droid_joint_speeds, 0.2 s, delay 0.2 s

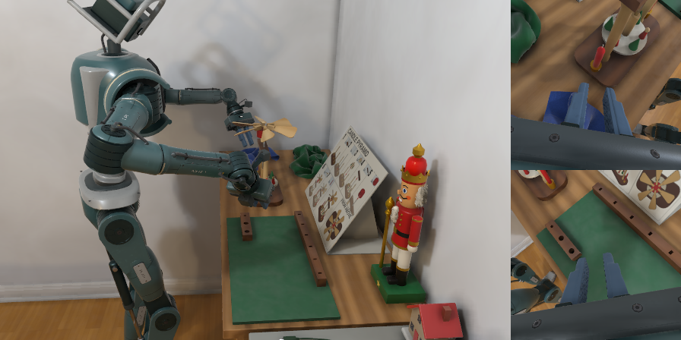R joints 89 118 -110 122 112 -43 -53, 311 -414 186, 49 42 -76, 65 -76 0, 21. L joints 48 43 -52 82 93 -68 -58, 534 172 132, 12 -63 -76, -98 -18 0, 21. Torso joints 487. Base. Camera -176 -1421 773, 39 83 -40, 91 -42 1

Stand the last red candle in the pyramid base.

done
